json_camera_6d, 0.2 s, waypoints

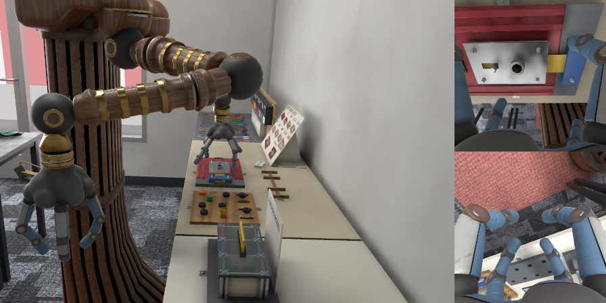R -350 198 821, -5 96 29, 93 -6 37, 60, tips 0 -40 179, 40 0 179, 0 40 179, -40 0 179. L -35 35 1790, -4 95 30, 72 24 -65, 155, tips 0 90 179, 142 0 161, 0 -85 179, -146 0 157. Base. Camera 644, 5 -96 -29
{"right": {"position": [-0.350, 0.198, 0.821], "rotation": [-0.374, -0.288, 0.882, 0.926, -0.061, 0.372], "gripper": 0.060, "thumb": [0.000, -0.040, 0.179], "index": [0.040, 0.000, 0.179], "middle": [0.000, 0.040, 0.179], "ring": [-0.040, 0.000, 0.179]}, "left": {"position": [-0.035, 0.035, 1.790], "rotation": [0.693, -0.190, 0.696, 0.720, 0.241, -0.651], "gripper": 0.155, "thumb": [0.000, 0.090, 0.179], "index": [0.142, 0.000, 0.161], "middle": [0.000, -0.085, 0.179], "ring": [-0.146, 0.000, 0.157]}, "base": [0.000, 0.000, 0.000]}

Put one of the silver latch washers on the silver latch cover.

{"right": {"position": [-0.350, 0.198, 0.821], "rotation": [-0.373, -0.289, 0.881, 0.926, -0.062, 0.372], "gripper": 0.060, "thumb": [0.000, -0.039, 0.179], "index": [0.040, 0.000, 0.179], "middle": [0.000, 0.040, 0.179], "ring": [-0.040, 0.000, 0.179]}, "left": {"position": [-0.037, 0.042, 1.766], "rotation": [0.711, -0.183, 0.678, 0.701, 0.247, -0.669], "gripper": 0.139, "thumb": [0.000, 0.082, 0.179], "index": [0.146, 0.000, 0.158], "middle": [0.000, -0.074, 0.179], "ring": [-0.146, 0.000, 0.158]}, "base": [0.000, 0.000, 0.000]}
